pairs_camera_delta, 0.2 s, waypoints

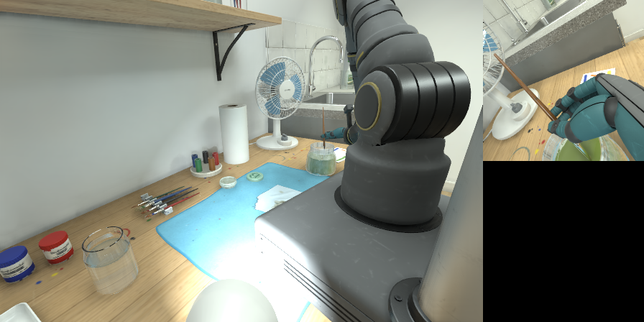R 296 -89 789, -67 5 74, 73 -10 68, 3, tips 13 32 104, 20 48 105, 6 47 106. Base. Camera 1128, -6 -92 -39

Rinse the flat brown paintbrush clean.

position x=-15 y=-1 z=+5 grip=-3 thumb thumb_x=+0 thumb_y=+6 thumb_z=-2 index index_x=-1 index_y=-3 index_z=-1 middle middle_x=+0 middle_y=-3 middle_z=-1 | base forward=+0 left=+0 turn_left=+0.0
